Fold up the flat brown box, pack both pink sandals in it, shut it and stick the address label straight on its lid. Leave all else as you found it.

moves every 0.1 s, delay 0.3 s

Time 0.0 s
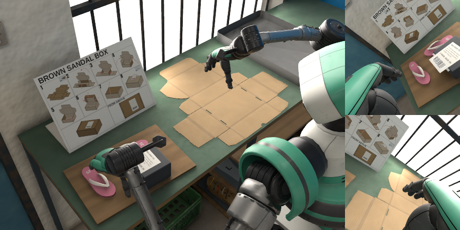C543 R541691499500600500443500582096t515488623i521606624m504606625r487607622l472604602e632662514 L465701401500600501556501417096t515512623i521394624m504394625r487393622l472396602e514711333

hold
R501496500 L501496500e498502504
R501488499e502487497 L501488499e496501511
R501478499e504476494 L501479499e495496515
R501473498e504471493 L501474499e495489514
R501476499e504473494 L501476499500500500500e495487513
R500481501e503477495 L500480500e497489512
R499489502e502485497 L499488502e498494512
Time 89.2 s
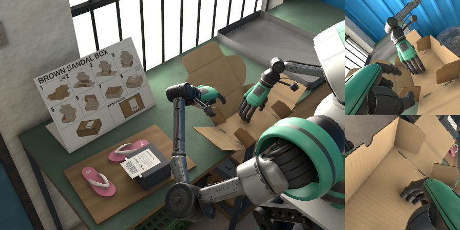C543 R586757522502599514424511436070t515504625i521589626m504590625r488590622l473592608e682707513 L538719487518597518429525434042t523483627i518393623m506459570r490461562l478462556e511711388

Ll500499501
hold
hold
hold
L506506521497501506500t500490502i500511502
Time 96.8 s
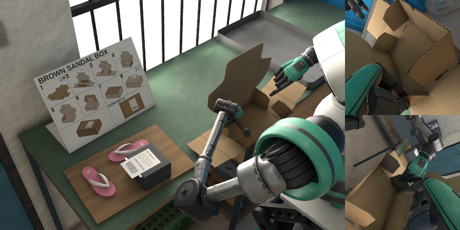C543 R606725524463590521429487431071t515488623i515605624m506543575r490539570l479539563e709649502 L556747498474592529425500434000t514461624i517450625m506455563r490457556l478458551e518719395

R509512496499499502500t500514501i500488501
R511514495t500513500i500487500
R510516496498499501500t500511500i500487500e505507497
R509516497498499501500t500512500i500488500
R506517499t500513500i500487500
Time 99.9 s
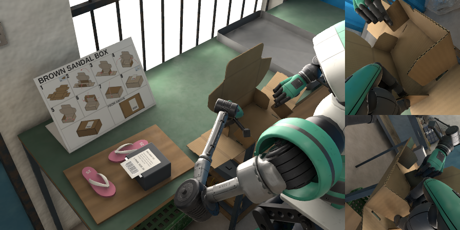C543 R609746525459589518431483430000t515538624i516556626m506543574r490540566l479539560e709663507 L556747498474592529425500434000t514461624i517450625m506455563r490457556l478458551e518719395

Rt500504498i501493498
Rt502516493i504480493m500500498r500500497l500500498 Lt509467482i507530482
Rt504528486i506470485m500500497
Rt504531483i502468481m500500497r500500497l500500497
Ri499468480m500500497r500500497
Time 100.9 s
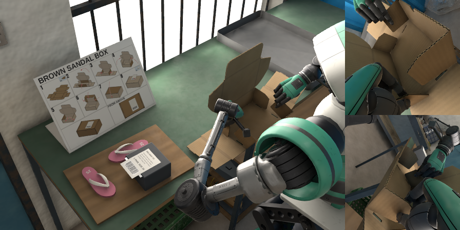C543 R609746524459590518431482430000t512543623i517554625m506544568r490540561l479540556e709663507 L556747498474592529425500434000t515461623i517449625m506455563r490457556l478458551e518719395

R495506509490500490500t509520491i504478489l500501498
R495507508490500490500t509512495i503485494m500500497r500501498l500501498
R496507507490500491500m500501498l500501498
R496508506490500491500t508516493i502481491r499501499
R496509506490500491500t507520491i502478489
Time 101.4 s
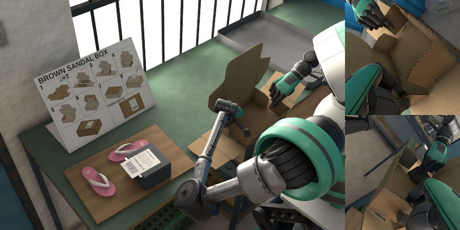C543 R607749528474597501428481433000t513542623i518554625m506544564r490541557l478542552e704675511 L556747498474592529425500434000t515460623i517449625m506455563r490457556l478458551e518719395

R496510504490500491500t507523490i502474487r500502499
R498508503492500493500t508526487i504472485
R499505501t510529485i506470483r500501500
Rt510531484i506469482
hold
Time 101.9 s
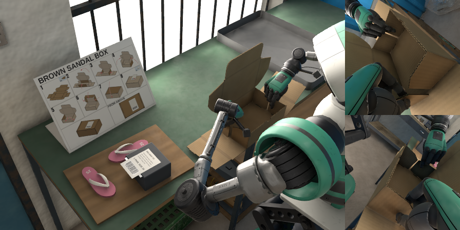C543 R606752530487598486425481437000t513542623i517553625m506545562r490543556l478542551e697685515 L556747498474592529425500434000t515460623i517449625m506455563r490457556l478458551e518719395

Ri507469482
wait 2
R500505500498500498500
R500506501496500496500
hold
R500507500499499498500
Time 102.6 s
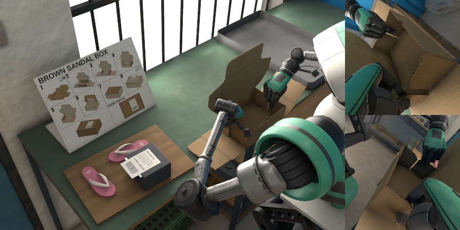C543 R606752530489598484425481437000t514543623i516554625m506545562r490543556l478542551e696687515 L556747498474592529425500434000t515460623i517449625m506455563r490457556l478458551e518719395

Rt511530484
hold
hold
L500504502
L501504503
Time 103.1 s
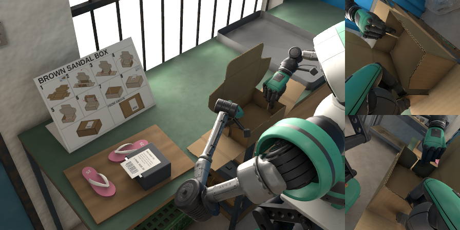C543 R606752530491598481425481437000t514543623i516554625m506545562r490543556l478542550e694688516 L556747498474592529425500434000t515460623i517449625m506455563r490457556l478458551e518719395

L502503504
L503502505
hold
hold
hold
Rt512530483
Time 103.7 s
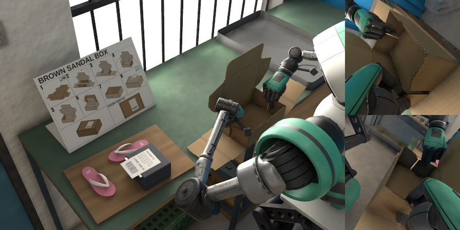C543 R606752530491598481425481437000t514543623i516553625m506545562r490543556l478542550e694688516 L557747499474592528425499434000t516461624i517450625m506455563r490457556l478458551e518719396

hold
L501501503
hold
L502500504
L501499503
hold
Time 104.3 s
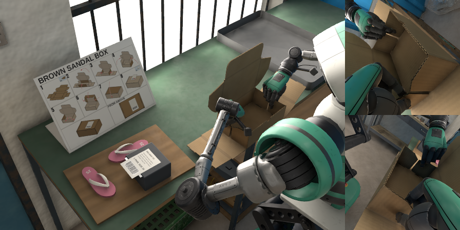C543 R606752530491598481425481437000t514543623i516554625m506545562r490543556l478542550e694688516 L557747499474592528425499434000t516461624i517449625m506455563r490457556l478458551e518719397

hold
hold
Lt503482493i503516493
Lt500501500i500501500
Li500499500
Lt500502500i500499500
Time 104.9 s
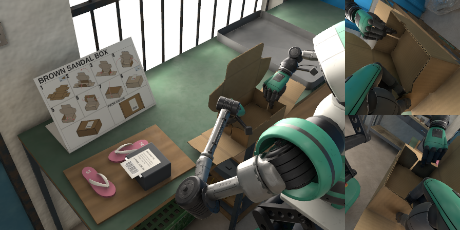C543 R606752530491598481425481437000t514543623i516554625m506545562r490543556l478542550e694688516 L558747500474592528425499434000t517461624i517449625m506455563r490457556l478458551e518719397

Li500499499
Rt513530484 Lt500502499i500498499
Lt500508500i499489499m500500503r500501504l500502503
Lt499514500i498483500m500500505l500501503
Lt499516501i499482501m500503506r500502507l501502506
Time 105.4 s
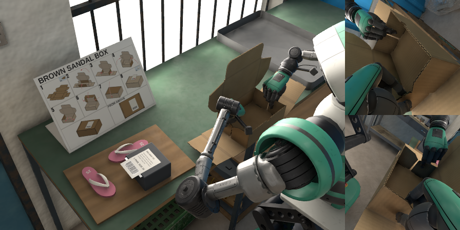C543 R606752530491598481425481437000t514543623i516554625m506545562r490543556l478542550e694688516 L558747500474593528425499434000t516464624i517447625m506455563r490457556l478458551e518719398

Lt499509501m500501506l501500503
Lm500499504r500499503l500500503
Lt500501500m500499504r500500502l500500502
Lr500500502
hold
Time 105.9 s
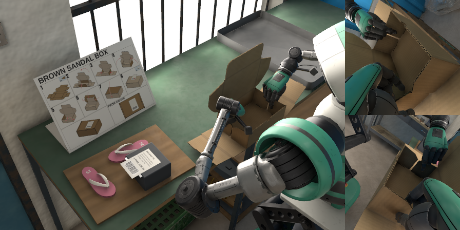C543 R606752530491598481425481437000t514543623i516554625m506545562r490543556l478542550e694688516 L558747500474593528425499434024t515480625i515426626m506457571r490459563l478460557e518719398

Lm500500501r500501501l501500501
hold
L502489497l500501501
L506469490500500499500l500501501
L500461481499498495500
L486472472498495490500
L471487466496493485500
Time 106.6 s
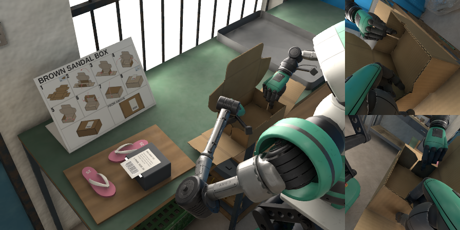C543 R606752530491598481425481437000t514543623i516554625m506545562r490543556l478542550e694688516 L558744499475593528425499434024t515481624i515426626m506457574r490460566l478461559e517718397

L464498464496492483500
L461503465495492482500
L461505465495491482500
L465504470496492484500
Rt514530484 L473504477497494488500
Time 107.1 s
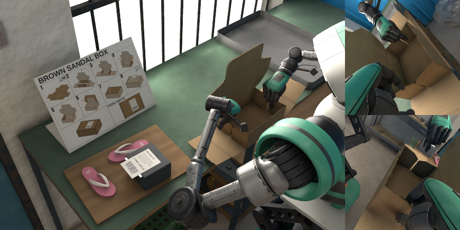C543 R605752530491598481425481437000t514543623i516553625m506545562r490543556l478542550e694688516 L549734483492597522433511427024t515481624i515426626m506457574r490460566l478461560e512712377

L483503486498497493500
hold
hold
hold
hold
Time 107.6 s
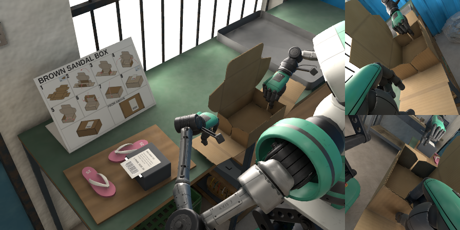C543 R605752530491598481425481437000t515543623i516553625m506545562r490543556l478542550e694688516 L536736471511598517443520420024t515481624i515426626m506457574r490460566l478461560e511705363

Li500499500
Lt515494500i500490500m500500506r500500501
Lt541473492i502467495m498489531r500500517l500500504
Lt550452477i506449485m497446550r497473549l496492530
Lt534439461i509448474m498403527r493421545l487457544
Lt502442457i508470481m500406491r493403512l479425522
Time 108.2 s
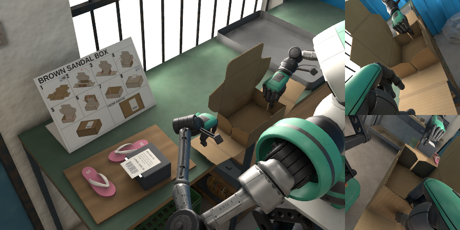C543 R605752530491598481425481437000t515543623i516553625m506545562r490543556l478542550e694688516 L536736471511598517443520420025t519480625i515423626m506457576r490460566l478461560e511705363

Lt486462471i505488491r496428482l486429493
Lt491485489i503494494m501489492r500478488l495470489
Lt496498500i502500500m500509508r501498498l500492494
Lt496508511i502509508m500551522r501523513l501507505
Rt514529484i507470482 Lt487515516i502523518m501595498r504574509l507541512
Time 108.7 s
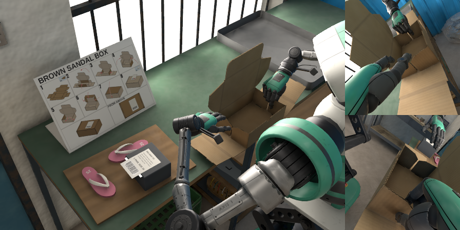C543 R605752530491598481425481437000t515543623i516553625m506545562r490543556l478542550e694688516 L536736471511598517443520420029t561399575i526361601m504349605r482361604l460385592e511705363

Lt478519515i501526518m501591455r507595470l516574490
Rt514528484i507471482 Lt479515510i501519511m501551442r506566444l516564460
Ri508470482 Lt487507503i500510505r503522452l515529453
Lt495503500m500501489l505504476
Rt514528484 Lt499502499m500500494r500500494l501499492
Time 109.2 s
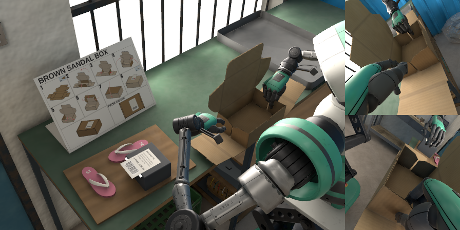C543 R605752530491598481425481437000t515542623i516553625m506545562r490543556l478542550e694688516 L536736471511598517443520420000t541416593i529384619m505457590r489456595l468451594e511705363

Lm500499495r500499495l500499497
Rt514529484 Lr500500498l500500498e507510502
Rt514528484i508471483 Lt499501500r500500498l500500499e514523504
Rt514529484i507470482 L501501501e520530507
Le523532510
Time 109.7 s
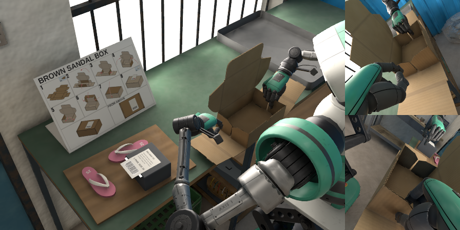C543 R605752530491598482425481437000t515542623i516553625m506545563r490543556l478542550e694688516 L536736471511598517443520420000t533421594i529390622m506460565r490462560l479462556e511705363

Le525531512
L501500501499500499500e526530514
Le518520511
L500500501
hold
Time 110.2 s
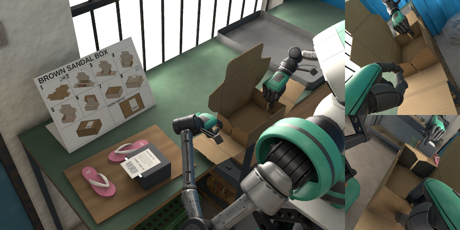C543 R605752530491598482425481437000t516542623i516553625m506545563r490543556l478542550e694688516 L536736471511598517444521420000t532422594i529390622m506460564r490463559l478462555e521719366

hold
hold
L504509486504494499500
L508518472509489497500
Rt504530484i507469482 L511523463512486496500e551500434
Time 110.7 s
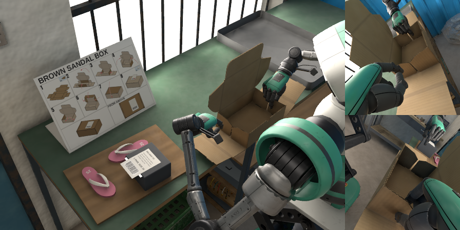C543 R605752530491598482425481437000t516542623i516553625m506545563r490543556l478542550e694688516 L536736471512598517444520420000t532422594i529390622m506460564r490463559l478462555e526724369

L511523463512486496500e561496440
L511524464511486495500e568491448
L510523464511486495500e572485456
L510523464511486496500e574481466
L510525465511486496500e574480477
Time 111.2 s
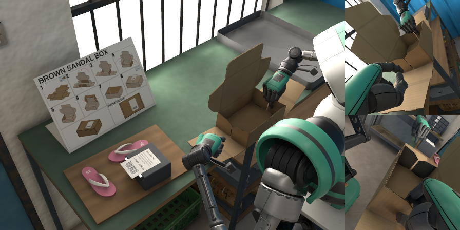C543 R605752530491598482425481437000t514543623i516554625m506545563r490543556l478542550e694688516 L539744457512593535462537415000t532422594i529390622m506460564r490463559l478462555e543724346

L510531471511487496500
L509539479511488497500
L508547488512489498500e546503517
L506548497512490499500e533513525
L495531510508494500500
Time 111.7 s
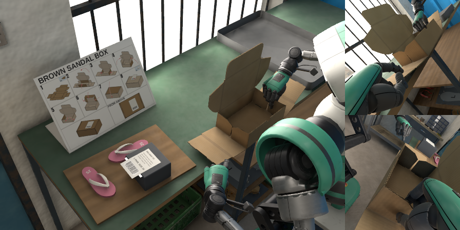C543 R605752530491598482425481437000t513543623i516554625m506545563r490543556l478542550e694688516 L544759440507582557489558419000t532422594i529390622m506460564r490463559l478462555e585715331

Rt508530485 L484510520
L479492522499503500500
L481484519497506500500
L485475516496508500500
L489470514494510501500
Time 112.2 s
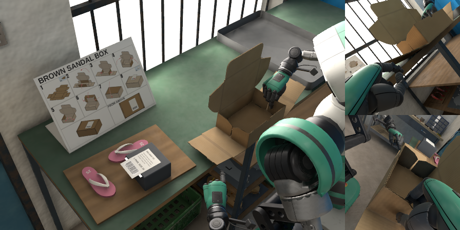C543 R605752530491598481425481437000t514543623i516554625m506545563r490543556l478542550e694688516 L541772443502574567497567426000t532422594i529390622m506460564r490463559l478462555e591721339

L492467513493511501500
L495466513492511502500
L499467514492511502500
Rt509530484 L503467515491511502500e451492501
L506468517491512502500e450493507
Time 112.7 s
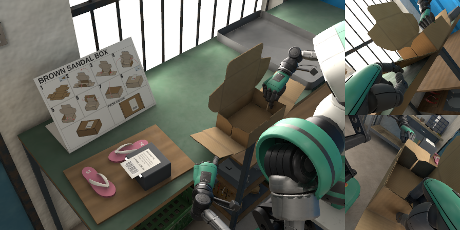C543 R605752530491598481425481437000t514543623i516554625m506545563r490543556l478542550e694688516 L535757451513581557481559421000t532422594i529390622m506460564r490463559l478462555e566722336

L508469518492512503500i500499499e450494514
L510472520492512503500e452496521
L512473521492512504500
L513475523492511504500
L515478524492510504500
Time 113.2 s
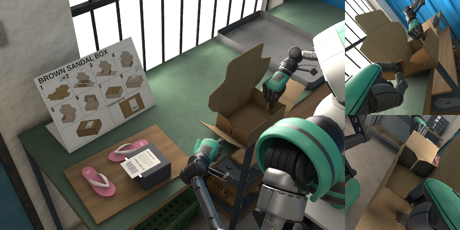C543 R605752530491598481425481437000t514543623i516554625m506545563r490543556l478542550e694688516 L540741459519589541462545419000t532422594i529391621m506460564r490463559l478462555e541719342

L519481524493506504500
L521485523495502503500
L519490519497500502500i501499500
L512495513
L497502498502500499500
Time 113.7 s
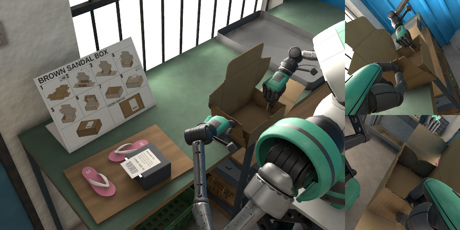C543 R605752530491598481425481437000t514543623i516554625m506545563r490543556l478542550e694688516 L548731469517595526448531421000t532422594i528391621m506460564r490463559l478462555e525720360

L482508484503499498500i500498499
L475515475506497497500e516490458
Rt510530483i507469482 L477520475508495495500e526493457
L482525476509491495500e536496458
L485527477508488495500i500499500e543499463
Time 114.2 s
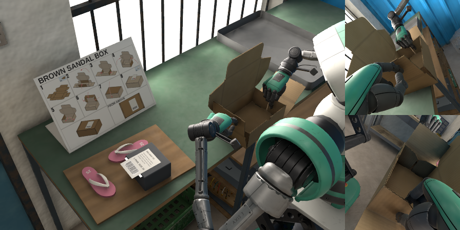C543 R605752530491598481425481437000t514543623i516554625m506545563r490543556l478542550e694688516 L546733466518594530450535421000t532422594i529390621m506460564r490463559l478462555e527718355

L487530478508487496500
L487530478508487497500i500501500
L483525473507489498500
L479515469505492499500
L478493479500499500500
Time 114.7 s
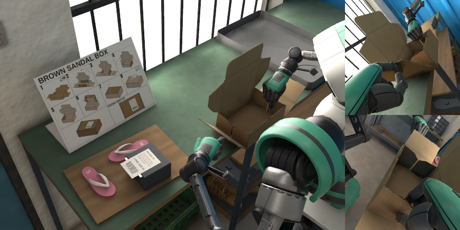C543 R605752530491598481425481437000t514543623i516554625m506545563r490543556l478542550e694688516 L538744456519587545467549420000t532422594i529389621m506460564r490463559l478462555e543718339

L480473494495505502500
L483460509492509503500
L487458514491510503500
L491464514492508503500
L495474510495506502500
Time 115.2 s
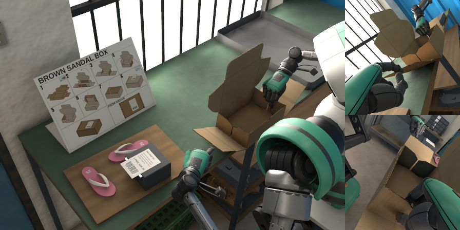C543 R605752530491598481425481437000t514543623i516554625m506545563r490543556l478542550e694688516 L528742447516586548470551419000t532422594i529390621m506460564r490463559l478462555e552715333

L498487505
L499495502499501500500
hold
Rt511530484i507469483
hold
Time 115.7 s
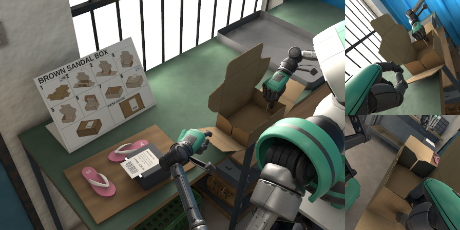C543 R605752530491598482425481437000t514543623i516554625m506545563r490543556l478542550e694688516 L525729451518591538459542419000t532422594i529390621m506460564r490463559l478462555e532709338

hold
L500500502
L501500502
hold
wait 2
Lt500501502i499500500
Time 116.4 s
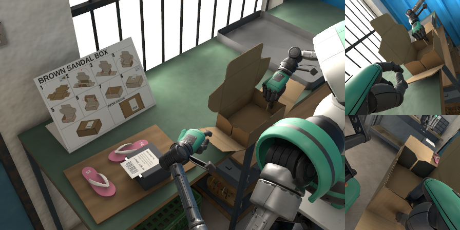C543 R605752530491598481425481437000t514543623i516554625m506545563r490543556l478542550e694688516 L525729451518591537459541419000t532422594i529390621m506460564r490463559l478462555e532709338

Lt499515515i496501501m500500502r500500501
Lt494544530i491502502m500499505l500500501
Lt489570528i491503503m501498507r500498505l500499502
Lt486569513i492504502m501499506r500499504l501499503
Lt488547499i495503501m500498505r500499504l501499504
Rt512530483i507469482 Lt493523495l500500502
Lm500498502l500500501
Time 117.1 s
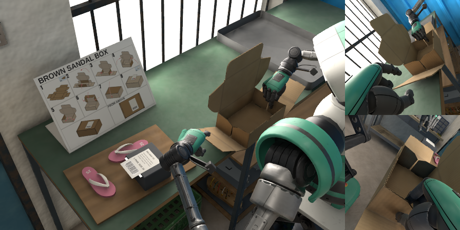C543 R605752530491598481425481437000t514543623i516554625m506545563r490543556l478542550e694688516 L525729451518591537459541419024t527464625i520392623m506459569r491462561l478462556e532709338

Lr500499501
Ll500499501
L500511503500501500500t500495501i500510501r499499501
L501530507500502500500t500489501i500516501
L500546507500502500500t500485501i500515501e503510507
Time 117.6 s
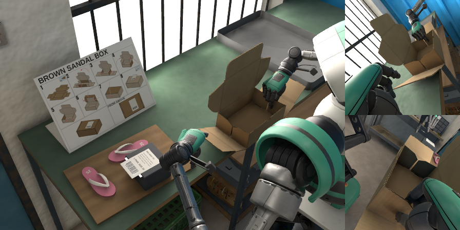C543 R605752530491598481425481437000t515543623i516554625m506545563r490543556l478542550e694688516 L525729451518591537459541419071t515512623i515395624m506456574r491461565l479462559e532709338

L499553503500502500500t500487500i500506500e507512505
L501543502t500496500i500506500
L507522507500500500500t500489501i500514500m500500498r500499498l501500498
L514502513501499500500t500498500i499500500m499500500r500500501l501500500
L519491518502500499500i500495500m500500501r500500501
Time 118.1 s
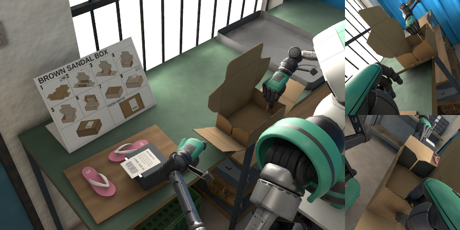C543 R605752530491598481425481437000t515543623i516554625m506545563r490543556l478542550e694688516 L525745453519591537457542420047t515497624i515412625m506456574r490460566l478461560e533712341

L520486520505500497500m500500501
L519483520508500496500
L518482520512500494500i500499500
L517483520515500492500
L516484522517500491500
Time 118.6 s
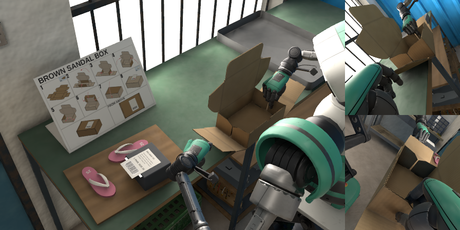C543 R605752530491598481425481437000t515543623i516554625m506545563r490543556l478542550e694688516 L532748460521589540458545421043t515493624i515414625m506456574r490460566l479461560e534716344

L516486523518500491500
L517489525518500491500
L518492525517500491500
L519495526515500492500
L521497526512501493500
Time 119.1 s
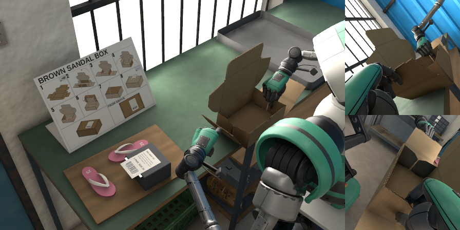C543 R605752530491598481425481437000t515543623i516554625m506545563r490543556l478542550e694688516 L541738470532573561466569436044t515494624i515413625m506456574r490460566l479461560e543726350

L522500525508502496500
Rt513530483 L524502524504503498500
L525503523501504500500
L525504523500504500500i500499500
L520503518499503500500
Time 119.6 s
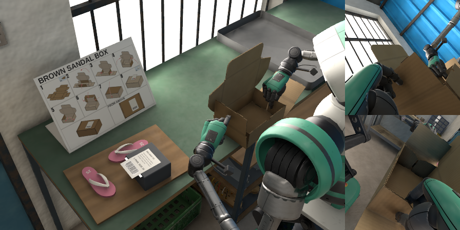C543 R605752530491598481425481437000t515543623i516554625m506545563r490543556l478542550e694688516 L553735484541551576475586456044t515494624i515413625m506456574r490460566l479461560e556737364

L511502510
R501507499
hold
hold
hold
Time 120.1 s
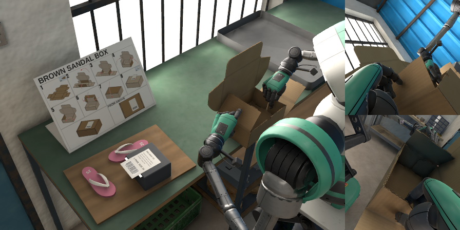C543 R605752530491598482425481437000t515543623i516554625m506545563r490543556l478542550e694688516 L562736492545550574474586457044t515494624i514412625m506456574r490460566l479461560e556738370

L504501506494504504500i501500500e481496504
L507502510488507508500e465493509
L506502510485508511500e459490513
L504503507485508511500e463489514
L504502506485508511500i501501501
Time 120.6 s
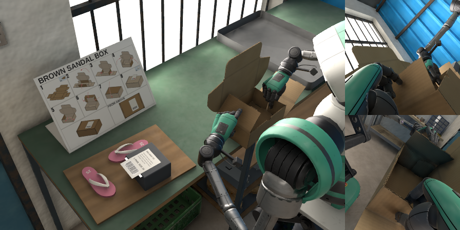C543 R605752530491598482425481437000t515543623i516554625m506545563r490543556l478542550e694688516 L563736493546555570469583454044t515494624i515412625m506456574r490460566l479461560e550737371

L504503506486508511500
L504504505486508512500
L504504505486508513500
L504504504486507513500
L505504504487506513500i500502500
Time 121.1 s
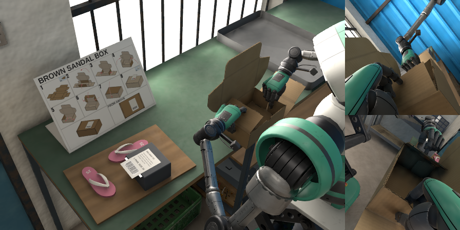C543 R605752530491598482425481437000t515543623i517554625m506545563r490543556l478542550e694688516 L565738495542576549450565443044t515494624i515412626m506456574r490460566l479461560e536733378

L505505504487504514500
L504505504486502514500
L503506504486500514500
L503507504486500514500i501501499
L503507504487500515500
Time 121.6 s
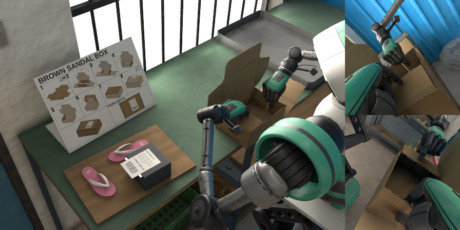C543 R605752530491598482425481437000t515543623i517554625m506545563r490543556l478542550e694688516 L567741496524594523430534437044t515493624i515413626m506456574r490460566l479461560e526726394

L502506504488500514500
L501504503492500509500i500499500
L500502502496500504500i500499501
hold
hold
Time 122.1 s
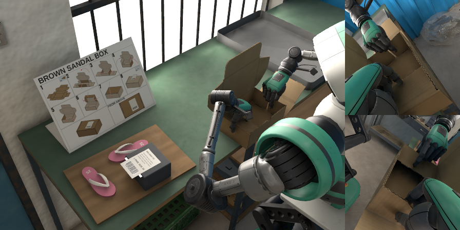C543 R605752530491598481425481437000t515543623i517554625m506545563r490543556l478542550e694688516 L568744496503600503426504433043t515493624i516414625m506456574r490460566l479461560e525723405

L498501500t500497500i500504500
L498502499499500501500t500495500i500505500
L497502499
L497501499499500501500t500496500i500505500
L496501498498500502500t500496500
